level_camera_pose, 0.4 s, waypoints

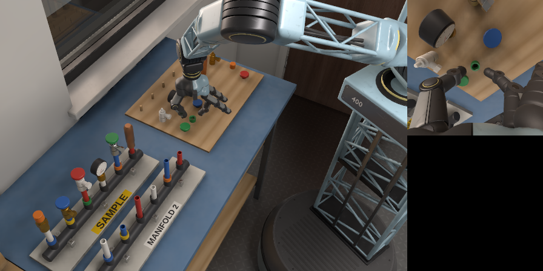R -14 1098 1068, 2 100 0, 98 -2 19, 39, tips 0 -32 176, 30 125 157, 0 30 178, -30 124 157. Base. Camera 1154, 2 75 66, 100 -2 0
R497774517502600500598498519039t500500500i500500500m500500500r500500500 B500500500

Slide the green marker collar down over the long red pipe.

R497779518502600500598498519039m500501500
